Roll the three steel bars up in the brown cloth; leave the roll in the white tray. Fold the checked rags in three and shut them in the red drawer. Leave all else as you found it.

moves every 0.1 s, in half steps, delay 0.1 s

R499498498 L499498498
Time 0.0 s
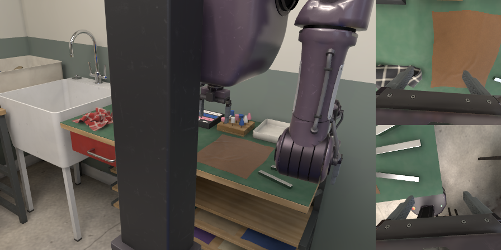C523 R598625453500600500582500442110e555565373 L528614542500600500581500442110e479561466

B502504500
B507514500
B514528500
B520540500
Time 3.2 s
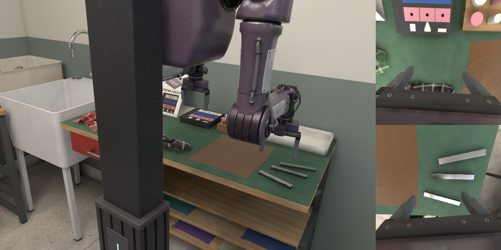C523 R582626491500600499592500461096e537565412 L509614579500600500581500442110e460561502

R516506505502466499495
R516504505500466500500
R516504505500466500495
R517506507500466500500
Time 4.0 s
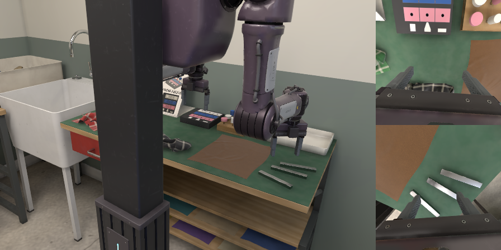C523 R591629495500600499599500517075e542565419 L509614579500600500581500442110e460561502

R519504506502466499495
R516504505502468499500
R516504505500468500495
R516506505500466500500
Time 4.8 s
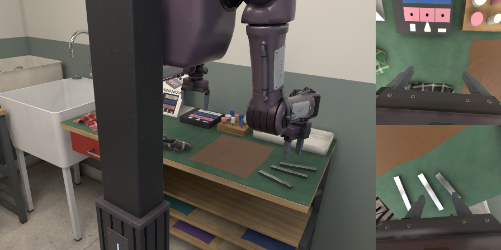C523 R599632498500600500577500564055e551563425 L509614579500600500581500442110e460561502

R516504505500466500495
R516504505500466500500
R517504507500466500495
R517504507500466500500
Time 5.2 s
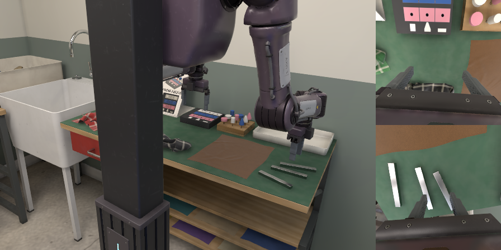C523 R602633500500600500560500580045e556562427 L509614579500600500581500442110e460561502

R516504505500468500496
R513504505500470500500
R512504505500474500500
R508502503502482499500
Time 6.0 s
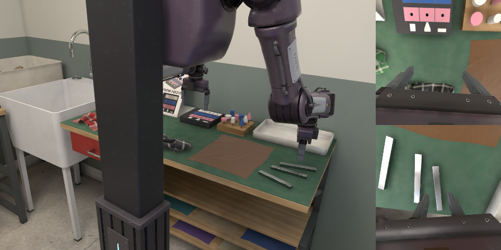C523 R607635502500600500532500595041e564559430 L509614579500600500581500442110e460561502

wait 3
R496496497
hold
R496498497
hold
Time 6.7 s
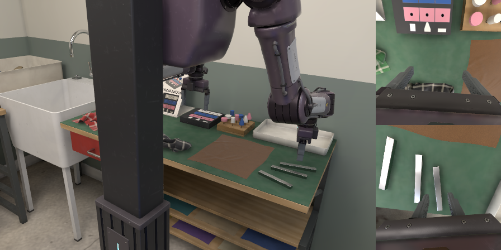C523 R607635502500600500532500595041e564559430 L509614579500600500581500442110e460561502

hold
R499504498
R499510498
R497520499
R496530497
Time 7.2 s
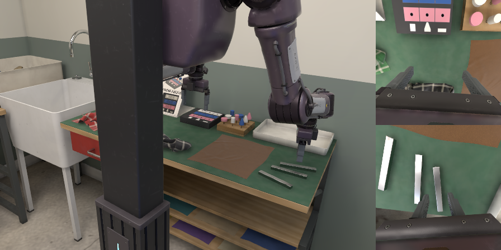C523 R607636502500600500532500595041e565559430 L509614579500600500581500442110e460561502

R496534497
R498530496
R498522496
R497514499
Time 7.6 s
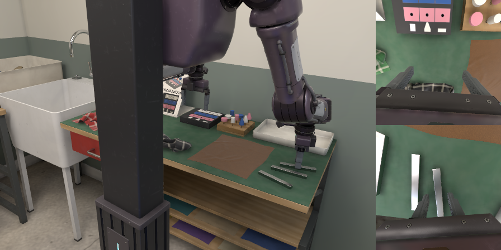C523 R607644501500600500532500595041e567558430 L509614579500600500581500442110e460561502

R497506499
hold
hold
R497498499500500500460
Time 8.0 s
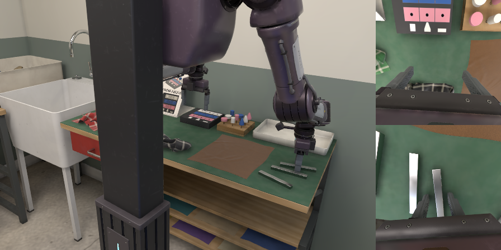C523 R606645501500600500532500595041e567558430 L509614579500600500581500442110e460561502

hold
hold
hold
hold
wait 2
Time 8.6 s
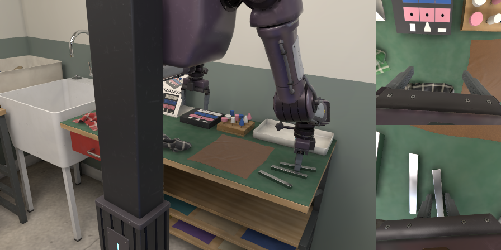C523 R606646501500600500532500595020e567558430 L509614579500600500581500442110e460561502

hold
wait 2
R499494498
R496490497
R495486498502504499500
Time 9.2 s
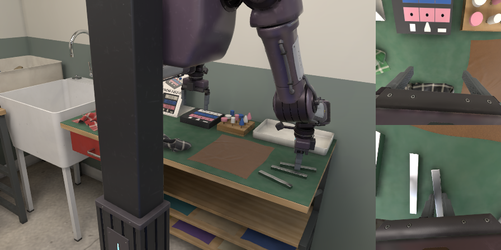C523 R606645501500600500532500595015e567558430 L509614579500600500581500442110e460561502

R489486496500508500500
R483486493500514500500
R478490491500520500500
R475496490500522500500
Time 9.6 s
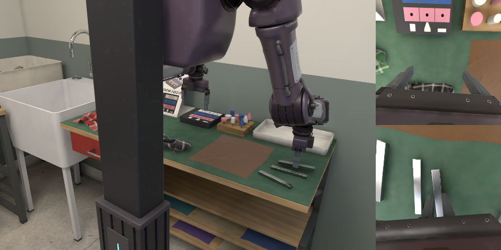C523 R604643500500600500540500592015e565559428 L509614579500600500581500442110e460561502

R476502492500520500500
R481506494500514500500
R489508496500508500500
R496506497
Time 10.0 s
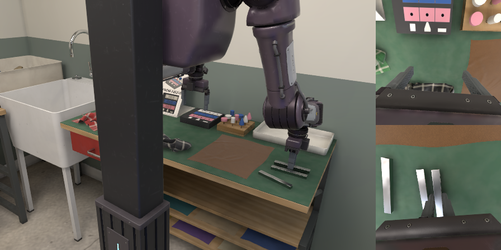C523 R599644499500600500551500586015e560561425 L509614579500600500581500442110e460561502

R499504498
R499500498
hold
hold
R499498498500500500510
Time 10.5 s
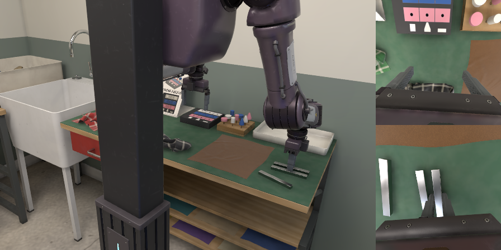C523 R599645499500600500552500586015e560561425 L509614579500600500581500442110e460561502

R499498498500500500507
hold
hold
hold
hold
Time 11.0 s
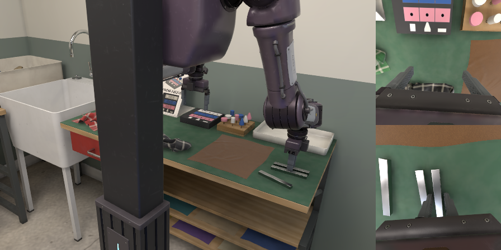C523 R599645499500600500552500586022e561561425 L509614579500600500581500442110e460561502

hold
R497496499
R497490499
R498486496500500500503
R497486495500500500511
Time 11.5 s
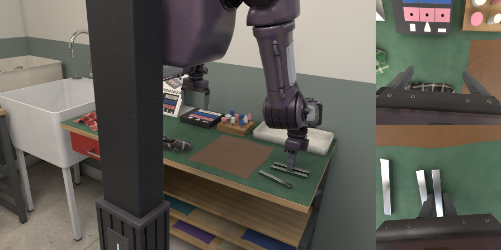C523 R599644499500600500552500586022e560561425 L509614579500600500581500442110e460561502

R495486494
R494488492500500500527
R493492490
R492494488500500500516
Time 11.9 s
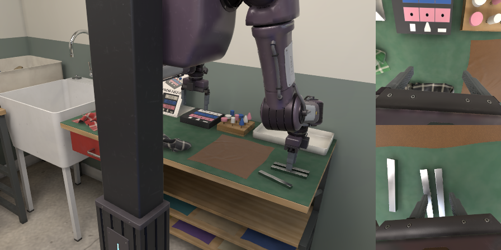C523 R598641498500600500552500586050e559562424 L509614579500600500581500442110e460561502

R492496488
R494498492500500500505
R495498494
hold
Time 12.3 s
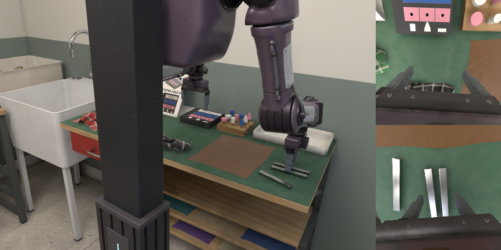C523 R597641496500600500552500586068e557562422 L509614579500600500581500442110e460561502

hold
hold
R499502498
R499504498
R499508498
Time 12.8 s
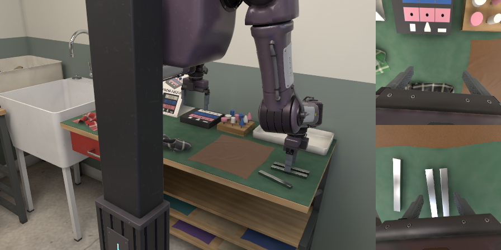C523 R597642495500600500552500586068e557563422 L509614579500600500581500442110e460561502

R499512498
R499512498
R499512498
R499508498
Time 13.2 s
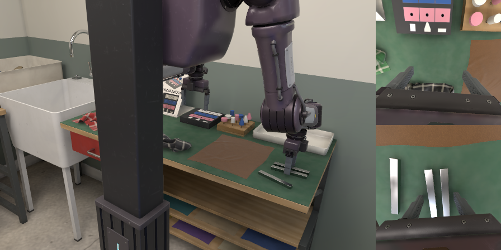C523 R597644495499600500552500586068e558562422 L509614579500600500581500442110e460561502

R500504500
hold
hold
R498498496502500499460
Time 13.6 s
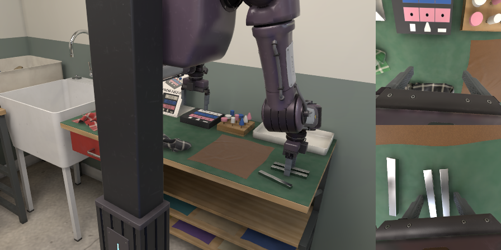C523 R597646496500600500552500586068e559562422 L509614579500600500581500442110e460561502

R498498496502500499460
R497500499500500500460
hold
R497498499500500500460
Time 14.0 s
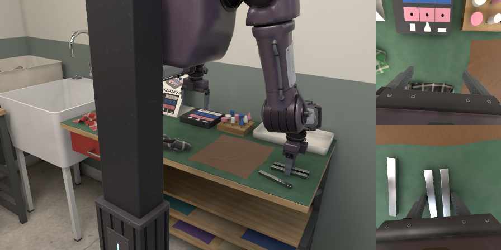C523 R597646496500600500552500586050e559562422 L509614579500600500581500442110e460561502

R499498498500500500460
R499498498500500500468
hold
hold
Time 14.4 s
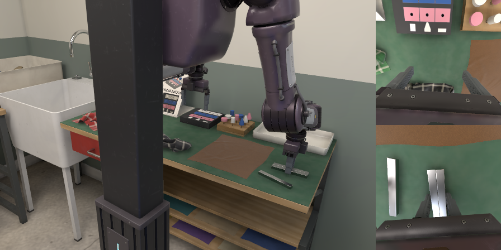C523 R597646496500600500552500586031e559562422 L509614579500600500581500442110e460561502

hold
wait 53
R499490498
R499482498
R494470501
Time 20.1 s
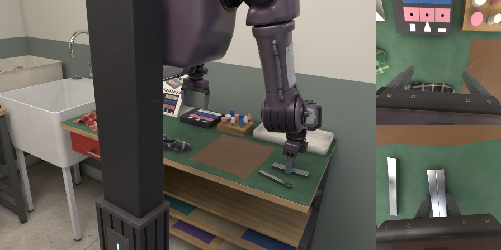C523 R597645495500600500552500586031e559562422 L509614579500600500581500442110e460561502

R484464503
R467466510
R447472515500502500500
R428482522
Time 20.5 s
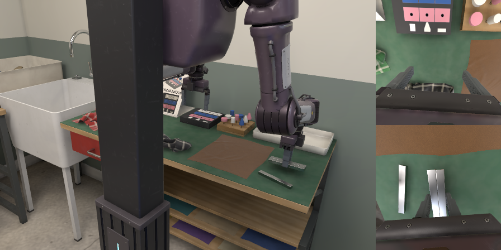C523 R592638497500600500552500586031e555563421 L509614579500600500581500442110e460561502

R417492525
R411496528
R409498527500502500500
R409496527
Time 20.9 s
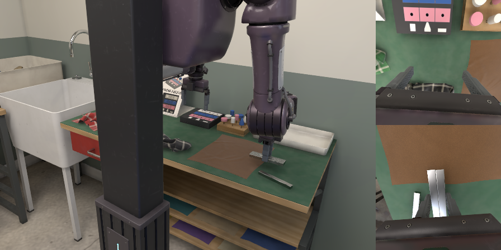C523 R574637503500600500553500585031e549564420 L509614579500600500581500442110e460561502

R409496527
R410496529
R413496527500502500500
R420500524
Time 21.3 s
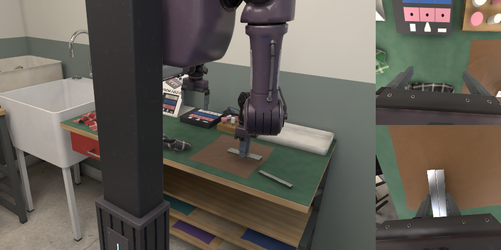C523 R552637510500600500554500584031e546564423 L509614579500600500581500442110e460561502

R430506521 L499498498
R452512515
R470516508
R485522501
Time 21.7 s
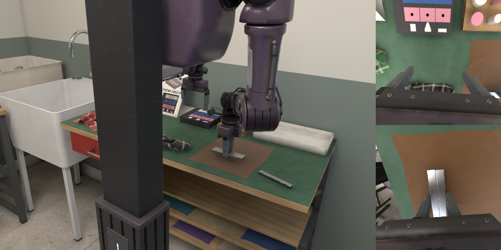C523 R541640514500600500554500584031e545564427 L509614579500600500581500442110e460561502

R495520498
R501516497
R501508497
R501502497
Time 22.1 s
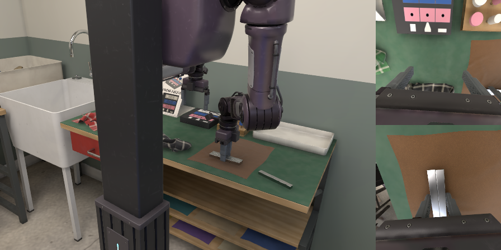C523 R539645514500600500554500584031e546564428 L509614579500600500581500442110e460561502

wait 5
R499496498
hold
hold
R499496498500500500511
hold
hold
hold
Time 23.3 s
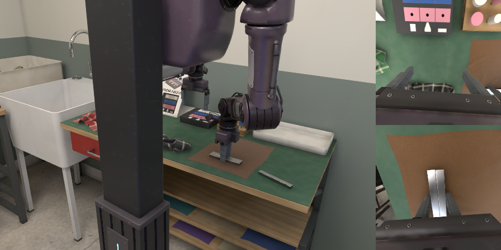C523 R539645514500600500554500584031e546564429 L509614579500600500581500442110e460561502

hold
hold
R501498497
R501490497
R502482495
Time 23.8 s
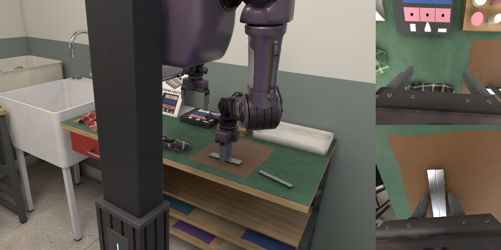C523 R540644514500600500554500584042e546564428 L509614579500600500581500442110e460561502

R505474491502502499500
R514470484500504500500
R529474472500506500500
R544482458500508500500
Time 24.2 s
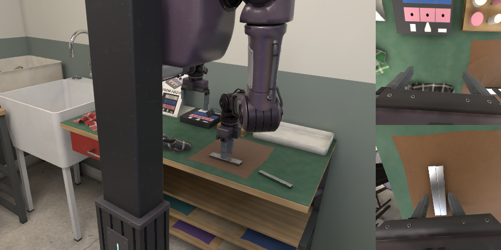C523 R541639513500600500555500583042e545564425 L509614579500600500581500442110e460561502

R558492447500510500500
R565498441500512500500
R567500438500512500500e489500454
R567500438500512500500e486498458
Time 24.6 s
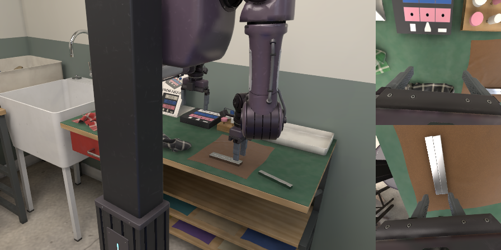C523 R553637502500600500561500579042e544565415 L509614579500600500581500442110e460561502

R566502439500512500500e487498464
R566502439499512498497
R564504440499512498500
R558506447500510500500
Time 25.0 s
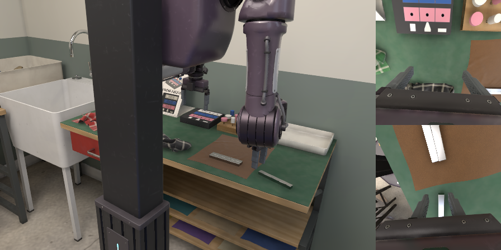C523 R570638487500600500569500572042e540564404 L509614579500600500581500442110e460561502

R544514458500508500500
R529522472500506500500
R516526483
R506524495
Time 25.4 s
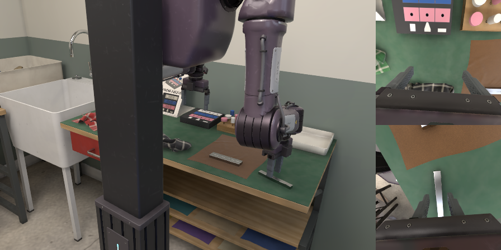C523 R578641479500600500573500568039e540564403 L509614579500600500581500442110e460561502

R499520498
R499512498
hold
hold
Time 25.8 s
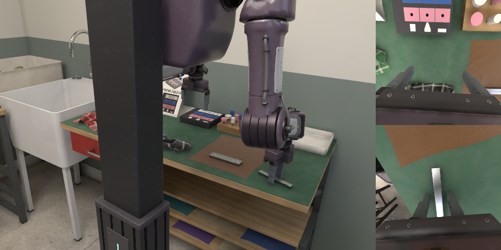C523 R579646479500600500573500568039e543564402 L509614579500600500581500442110e460561502

R497498499500500500460
hold
hold
hold
hold
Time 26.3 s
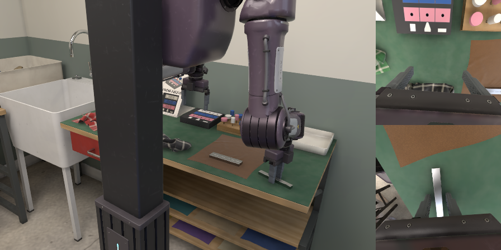C523 R579646479500600500573500568026e543564403 L509614579500600500581500442110e460561502

hold
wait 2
R499492498
R499484498
R496474502
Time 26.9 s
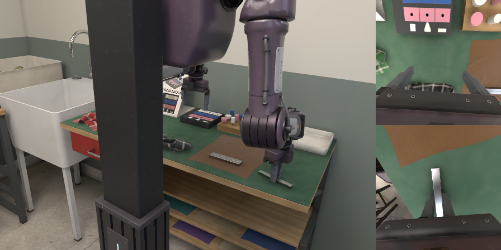C523 R579645479500600500573500568015e542564402 L509614579500600500581500442110e460561502

R493466504
R484464512500498500500
R469470524500494500500
R456480537499492498500
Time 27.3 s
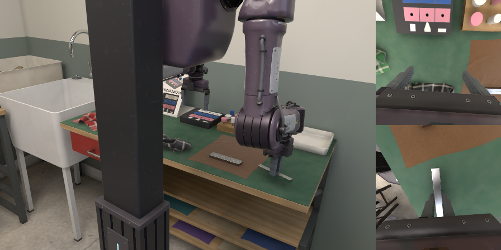C523 R577638481499600500572500569015e539564404 L509614579500600500581500442110e460561502

R446488549500490500500
R438494555500488500500
R433498558500488500500
R434498555500488500500
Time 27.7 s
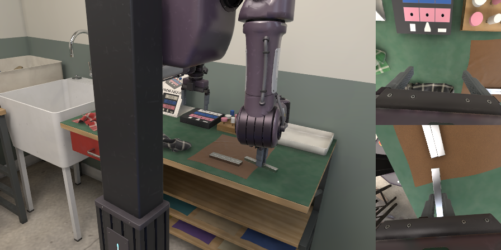C523 R564636492500600500566500575015e542565409 L509614579500600500581500442110e460561502

R434496555503488501500
R433496558503488501500
R434498557500488500500
R442500549500490500500
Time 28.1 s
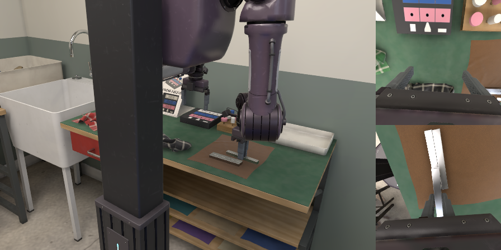C523 R551636504500600500560500580015e544565416 L509614579500600500581500442110e460561502

R451504540500492500500
R467510528501494502500
R481514516503496501500
R491516504
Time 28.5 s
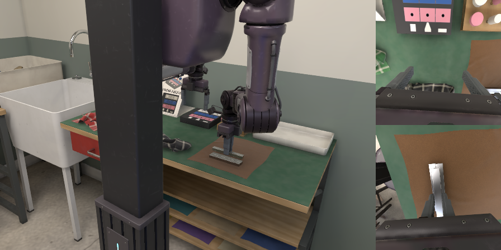C523 R541638513500600499555501584015e544564426 L509614579500600500581500442110e460561502

R497514499
R501512497
R501506497
R499502498
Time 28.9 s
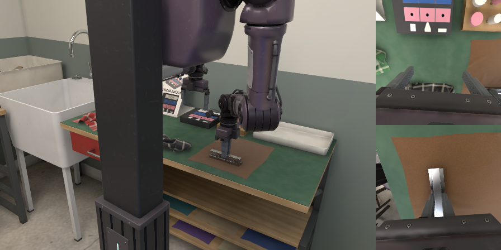C523 R540642514500600500554500584015e545564427 L509614579500600500581500442110e460561502

hold
hold
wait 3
R501496497
hold
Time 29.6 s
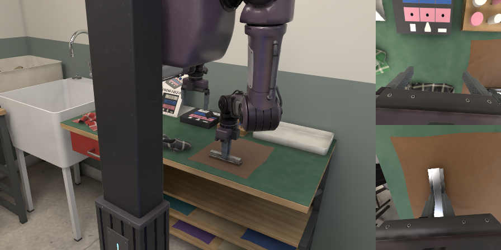C523 R539642514500600500554500584015e545564427 L509614579500600500581500442110e460561502

R501498497
hold
hold
R501500497
R501502497500500500516
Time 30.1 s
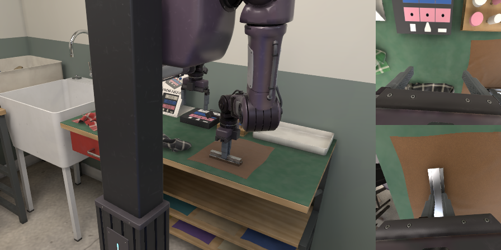C523 R540642514500600500554500584015e545564427 L509614579500600500581500442110e460561502

hold
hold
hold
hold
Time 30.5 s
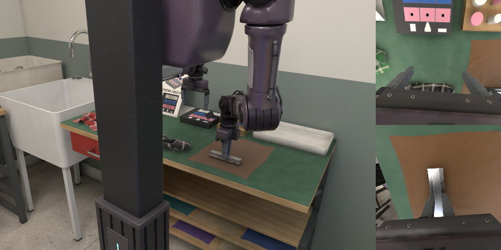C523 R540643514500600500554500584018e545564427 L509614579500600500581500442110e460561502

hold
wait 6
R499492498 L498498492
R499482498 L497498486
R501474497500502500500 L497500477e501502493
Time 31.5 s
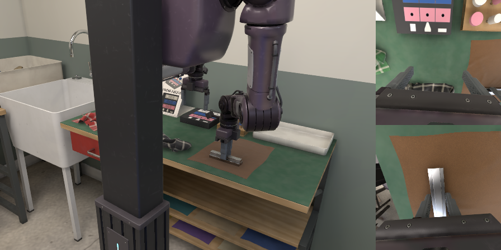C523 R540642514500600500554500584031e545564427 L509614579500600500581500442110e460561502

R501470493500506500500 L497500468500500500495e500504487
R501472488500514500500 L497504457
R504478485500520500500 L497508453500500500488
R507488479500528500500 L500510451
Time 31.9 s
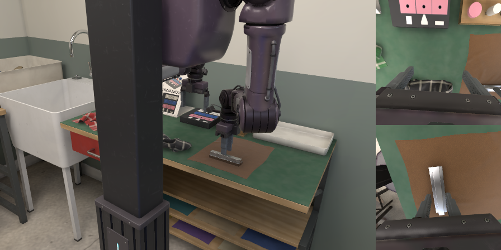C523 R540636513500600500559500581031e543564425 L509615572500600500581500442110e459562497

R508498476500534500500 L501514448500498500483
R506502477500536500500 L501516448
R506502477500536500500 L502516450500498500493
R506500477500534500500 L501516448
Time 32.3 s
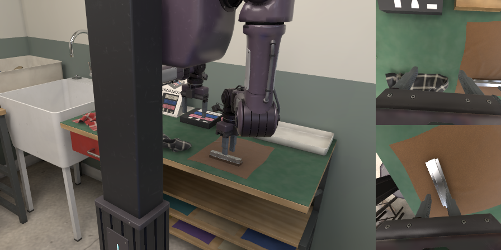C523 R541635509500600500576500565031e542565420 L509618561500600500582500443091e454564490

R506500477500534500500 L499514449500500500493
R506502477500536500500 L499514449
R506502477500536500500 L501516448500498500493
R506500477500534500500 L501516448
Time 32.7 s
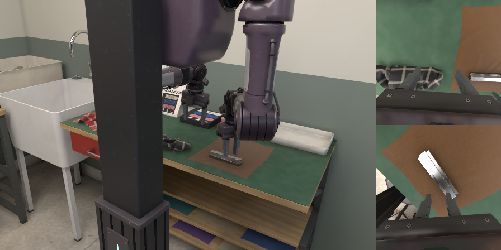C523 R543635504500600500591500541031e540565415 L509621550500600500582500443077e449565483

R506502477500534500500 L499516449499500498494
R506502475500536500500 L499514449499500498500
R506502475500536500500 L501514448500498500493
R506500477500536500500 L502516450
